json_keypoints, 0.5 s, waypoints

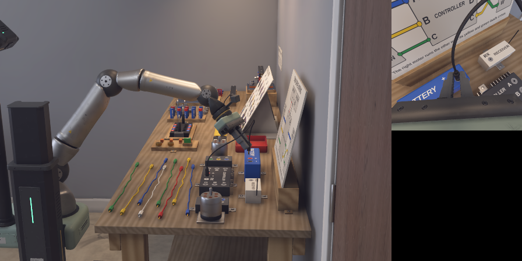R 23 -706 126, -32 -62 -72, -88 47 -1, 11. Base. Camera -1801 -705 670, 96 9 -26, 9 -100 -2
{"arm": {"points": [60.8, -631.5, 212.6, 36.5, -713.2, 126.7, 8.8, -698.6, 126.3]}, "base": [0.0, 0.0, 0.000]}

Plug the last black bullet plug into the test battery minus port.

{"arm": {"points": [58.5, -634.5, 197.0, 28.9, -714.9, 112.3, 11.1, -705.5, 112.0]}, "base": [-0.2, 0.1, 0.000]}
